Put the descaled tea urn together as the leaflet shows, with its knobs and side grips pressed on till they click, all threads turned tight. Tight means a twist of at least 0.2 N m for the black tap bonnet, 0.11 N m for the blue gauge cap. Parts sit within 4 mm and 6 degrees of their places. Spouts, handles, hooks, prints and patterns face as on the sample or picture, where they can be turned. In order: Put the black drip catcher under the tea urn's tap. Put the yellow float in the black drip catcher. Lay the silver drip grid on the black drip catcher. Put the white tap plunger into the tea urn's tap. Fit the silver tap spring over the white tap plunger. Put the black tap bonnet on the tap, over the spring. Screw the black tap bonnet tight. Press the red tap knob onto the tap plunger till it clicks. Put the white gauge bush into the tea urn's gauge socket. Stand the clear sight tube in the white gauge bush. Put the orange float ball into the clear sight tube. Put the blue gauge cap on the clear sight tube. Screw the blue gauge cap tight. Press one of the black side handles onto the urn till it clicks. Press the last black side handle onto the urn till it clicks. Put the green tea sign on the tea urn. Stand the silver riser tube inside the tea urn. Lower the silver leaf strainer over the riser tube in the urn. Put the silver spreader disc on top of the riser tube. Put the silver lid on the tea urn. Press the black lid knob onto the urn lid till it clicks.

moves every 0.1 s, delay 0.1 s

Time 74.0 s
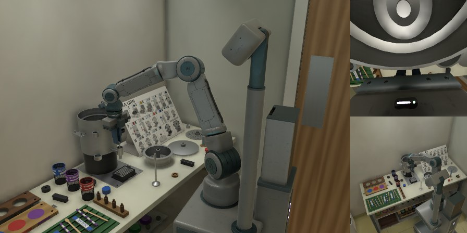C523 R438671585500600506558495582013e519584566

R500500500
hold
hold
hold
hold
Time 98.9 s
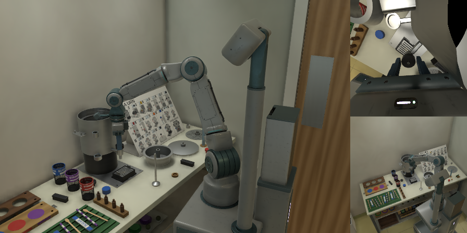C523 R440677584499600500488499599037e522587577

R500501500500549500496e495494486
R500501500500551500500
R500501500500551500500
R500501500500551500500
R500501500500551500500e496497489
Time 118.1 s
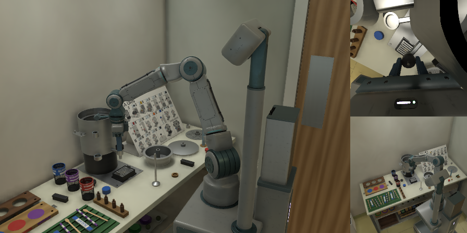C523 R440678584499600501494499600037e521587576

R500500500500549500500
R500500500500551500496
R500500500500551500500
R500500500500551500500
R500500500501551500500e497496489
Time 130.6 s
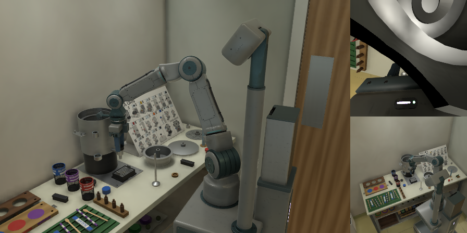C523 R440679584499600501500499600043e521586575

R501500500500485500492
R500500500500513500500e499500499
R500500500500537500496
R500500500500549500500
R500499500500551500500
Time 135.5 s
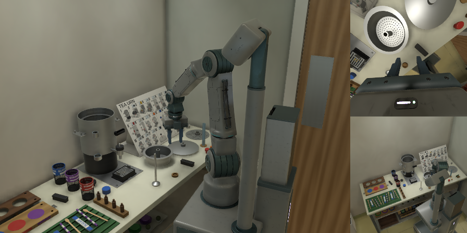C523 R507685612499600500596501526043e544574552

R545516531501503499500
R545516530501503500500e513506526
R545517530500504500500
R544518529500504500500
R541519528500503499500
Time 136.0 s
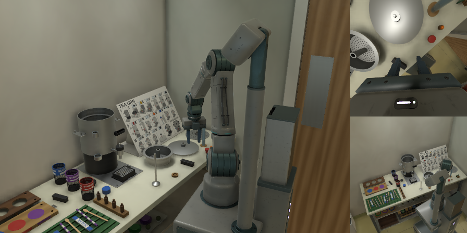C523 R530694629500600501598500520043e549578566

R534519523501503499500
R527518518
R516515511
R509512506500500500500
R503507502
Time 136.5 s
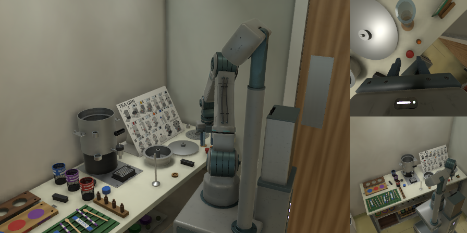C523 R544703639500600501599500517043e553583577

hold
hold
hold
hold
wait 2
R499507500
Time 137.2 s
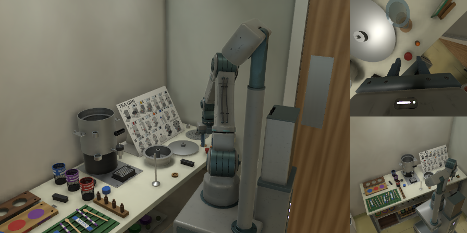C523 R544704639500600501599500517043e553583578

R499514500
R499518500
R500516500
R500512500
R500507500
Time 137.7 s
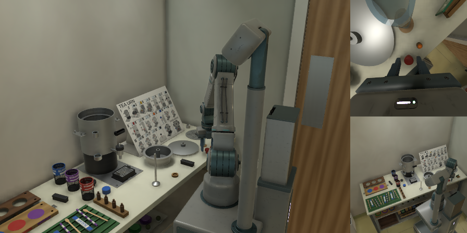C523 R544712639500600501599500517043e553586583

hold
hold
R500500500500500500460
R500500500500500500460
R500500500500500500466
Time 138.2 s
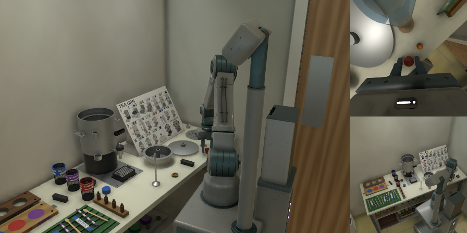C523 R544712639500600501599500517025e553586583

hold
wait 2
R499492499
R495485498
R486480494500498500500
R477479489500496500500
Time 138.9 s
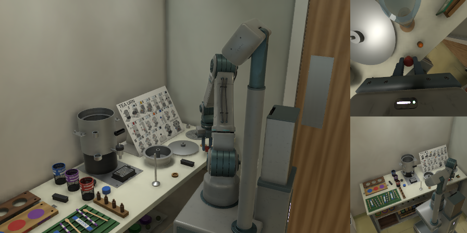C523 R542707638500600501598500518024e552584579

R466478484500493500500
R459476480500491500500
R454477478499489500500
R452477477500489500500
R452478477500489501500
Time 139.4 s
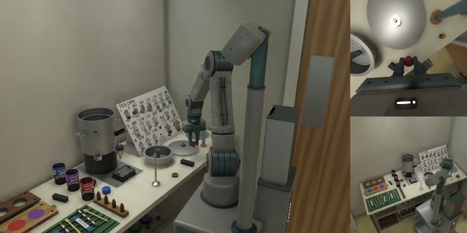C523 R521695627500600501594499534024e545578566

R452479476499489501500
R452480477499489500500
R451480478500489500500
R451480477500489500500
R452480477500489501500
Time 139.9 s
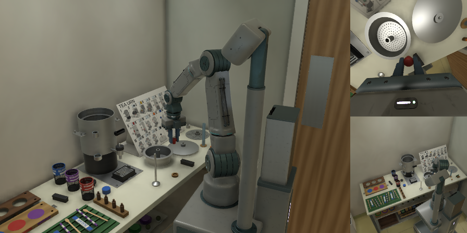C523 R496684614500600501586499552024e540575557

R452481477499489501500
R451481477500489500500e493501500
R451482477500489500500
R451482477500489500500
R450483476499489501500
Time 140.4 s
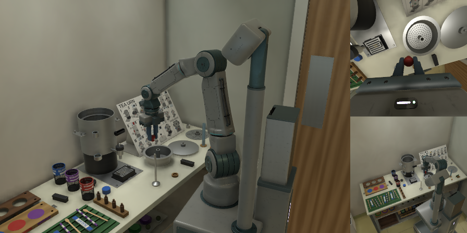C523 R471674600500600501574499568024e536576556

R450484476500489500500
R452485477500489500500
R453487478500489500500
R459491481500492501500
R466496484500495501500
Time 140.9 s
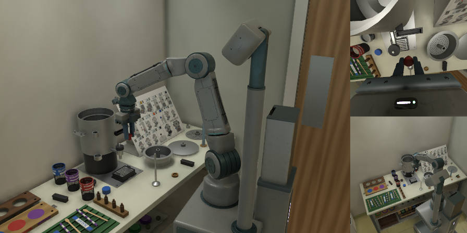C523 R447667587500600501560499580024e526579561

R478501489
R487505494500499500500
R494504498
hold
hold
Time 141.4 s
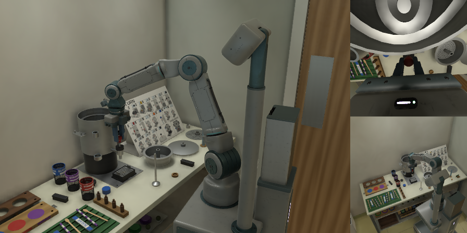C523 R440668584499600501558500582024e521581563

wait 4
R501501500
R501504500
R501505500
R500506500
R500505500
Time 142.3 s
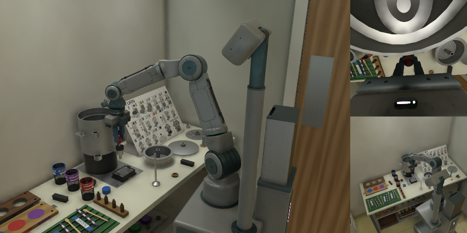C523 R440670584499600501558500581024e521582563

R500504500
R500503500
R500502500
R500502500
R500504500
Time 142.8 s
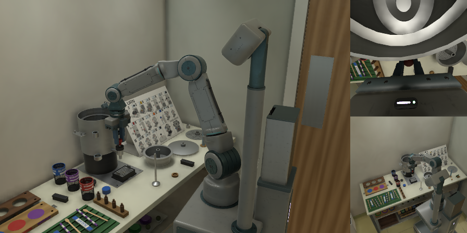C523 R440672584499600501558500582024e520582563

R500505500
hold
hold
hold
R500502500
